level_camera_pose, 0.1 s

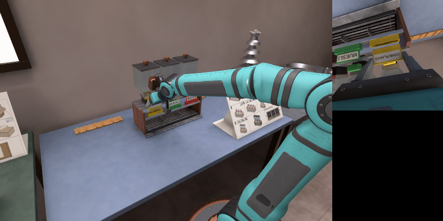R -61 478 900, -38 69 61, -85 0 -52, 79. Base. Camera 668, 0 50 86, 100 1 0
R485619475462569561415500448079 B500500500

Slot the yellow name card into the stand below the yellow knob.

R484620477462569562415500448069
